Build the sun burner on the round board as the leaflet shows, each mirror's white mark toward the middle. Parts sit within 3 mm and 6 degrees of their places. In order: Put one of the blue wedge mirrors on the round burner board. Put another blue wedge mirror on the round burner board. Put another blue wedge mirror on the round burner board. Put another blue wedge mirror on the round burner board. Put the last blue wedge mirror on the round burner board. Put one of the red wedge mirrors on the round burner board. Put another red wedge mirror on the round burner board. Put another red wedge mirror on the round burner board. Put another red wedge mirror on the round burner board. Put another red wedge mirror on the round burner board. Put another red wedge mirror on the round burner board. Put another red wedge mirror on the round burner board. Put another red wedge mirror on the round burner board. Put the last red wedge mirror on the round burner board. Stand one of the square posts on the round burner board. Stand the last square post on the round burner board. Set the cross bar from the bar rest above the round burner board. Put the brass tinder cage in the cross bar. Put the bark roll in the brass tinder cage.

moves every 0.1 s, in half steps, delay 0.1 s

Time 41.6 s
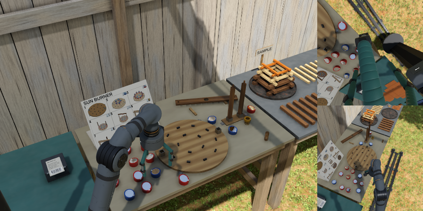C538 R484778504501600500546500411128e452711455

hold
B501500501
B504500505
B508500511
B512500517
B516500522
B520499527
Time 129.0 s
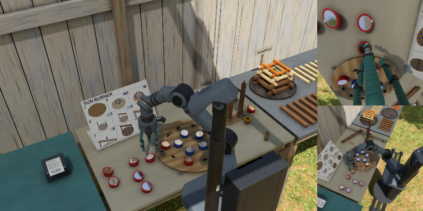C538 R471829584500600500408500540066e515726559

R416508456500476503500
R431514463499484501500
R451518475
R473518487501498501500
R492512497
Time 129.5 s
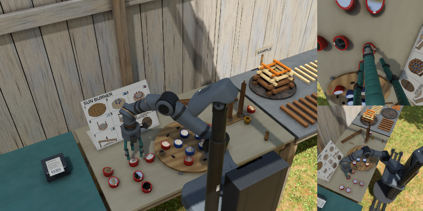C538 R451832573501600499403501525066e500732554

R501508499
R501506501
hold
hold
R500498500
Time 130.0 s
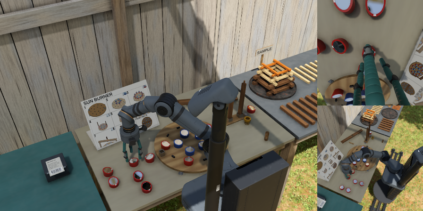C538 R450834573500600500403500524066e499733554

hold
R500502500
R500514497
R500526494
R500536494e499526501
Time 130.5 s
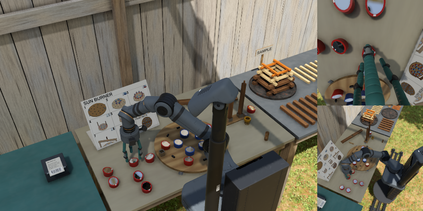C538 R450835573500600500403500525066e498734554

R500538497e497526503
R503534500
R500526500
R500514500
hold
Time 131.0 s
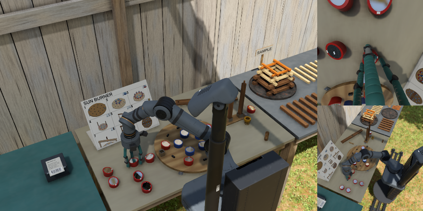C538 R450844572500600500403500525066e497739554

hold
R500500500500500500480
hold
hold
hold
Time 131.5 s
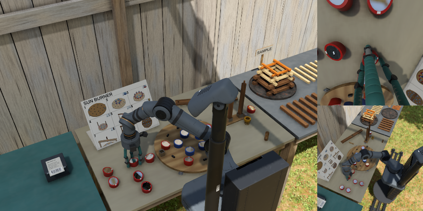C538 R450845572500600500403500525058e497739555

hold
hold
hold
R500500500500500500493
R500500500500500500504
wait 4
R500478500
R503456500
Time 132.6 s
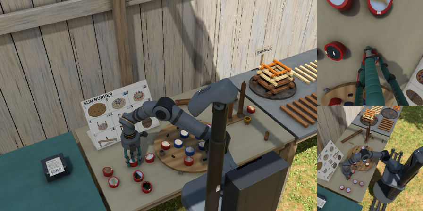C538 R450845572500600500403500525052e497739555

R518442499
R538444499499502499500
R568458501499504499500
R595474500499508499500
R608484499500508500500
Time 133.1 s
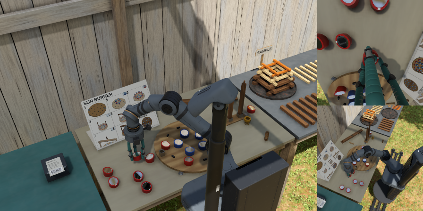C538 R458832572500600500403500526052e506729553

R610490499499508499500
R609492498499508499500
R608492499499508499500
R610492499499506499500
R610492499499506499500
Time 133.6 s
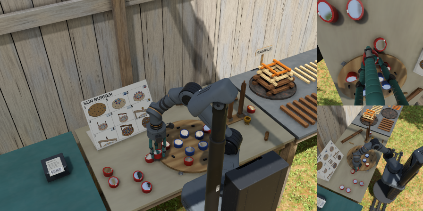C538 R488829572499600501406498533052e529718552

R608492499500508497500
R608492499500508497500
R608492499499506499500
R609492500499508499500
R609492500499508499500
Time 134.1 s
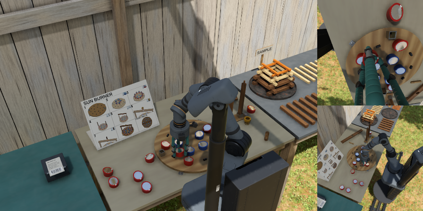C538 R517827572499600501408498539052e551710549

R608494499499508499500
R602502499500508497500
R593512499500506497500
R564530500e527508505
R533542499e503518517
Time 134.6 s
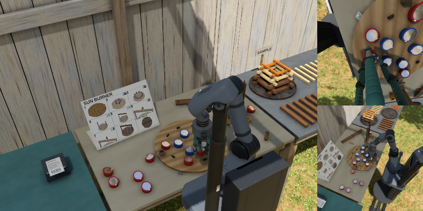C538 R545827572499600501411499545052e569706545

R510534502
R501520501
R500508500
R500504500
hold
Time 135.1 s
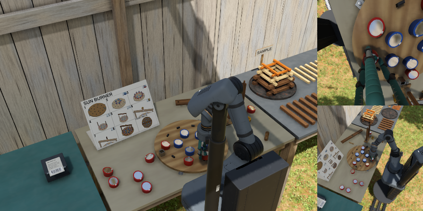C538 R549834572500600500411500545052e568710549

hold
hold
hold
R499512499500502500500
R499522499500504500500
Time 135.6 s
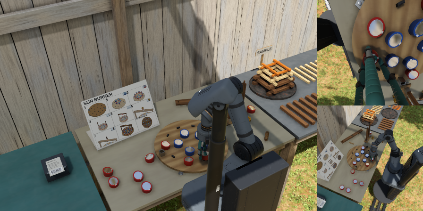C538 R549835573500600501411499546052e568710549

R500522500
R500518500
R500514500
R500512500
R500508500
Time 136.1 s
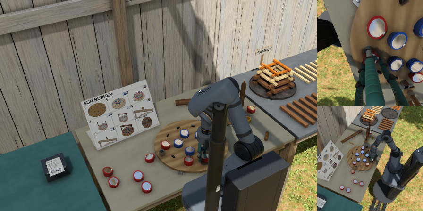C538 R549840572500600500412500547052e565713553

R500506500
R500504500
hold
hold
R500500500
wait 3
R500500500500500500511
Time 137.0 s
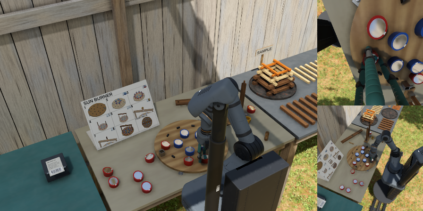C538 R549841572500600500412500547052e564714553

hold
hold
hold
hold
hold
R500482500
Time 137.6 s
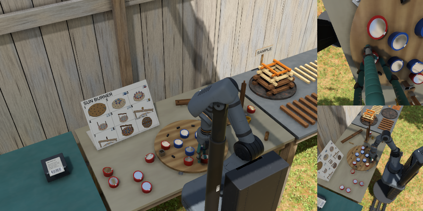C538 R549841572500600500412500547063e564714554

R500460500e527482468
R499438499
R496428496
R475442488
R449460477499498499500
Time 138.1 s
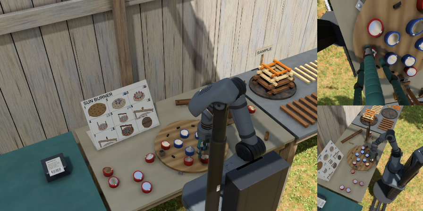C538 R549831572500600501412499547063e571708545

R429482461499496499500
R416498453500494500500
R410508450499492501500
R409508452499492501500
R409508452499494501500
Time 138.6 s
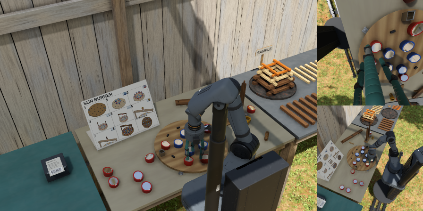C538 R533824563500600501410500544063e562706540

R410510450499494501500
R409510449499494501500
R410510450499494501503e438520488
R409510452499494501503
R410508450499494501500
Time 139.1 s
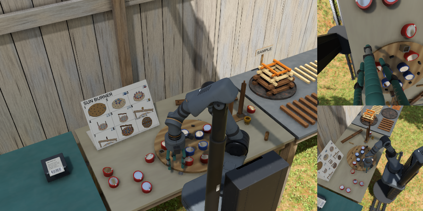C538 R506827548500600500408500538064e544710538

R407508450499494501500
R409510452499494501500
R412510452499492501500
R414512455501492501500
R430516462
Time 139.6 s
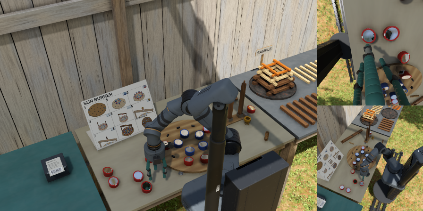C538 R481830534501600500405501532066e524716533

R450520471500498503500
R473518487
R493514498
R501508501
R503504500
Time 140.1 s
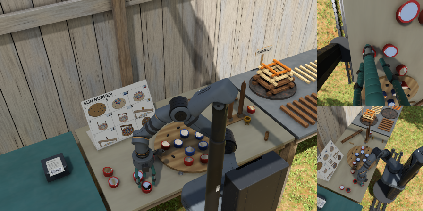C538 R470834528500600500405500530066e513721530

hold
hold
R499514499
R499528496
R500536494
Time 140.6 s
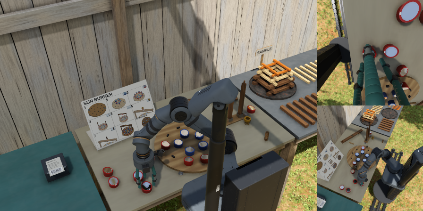C538 R470836528500600500405500530066e513722530

R500538497
R501534499
R500524500
R501514501
R500504500
